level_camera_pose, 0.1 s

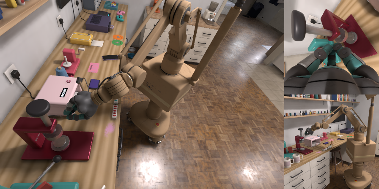R -201 502 318, -79 56 -25, 53 83 17, 4, tips 0 -9 119, 12 7 121, -12 7 121. Camera 776, 13 73 67, 98 -17 0
R450625329421556475553583517004t500500500i500500500m500500500

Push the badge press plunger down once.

R449612329423559476557581518003t500501499m498501502
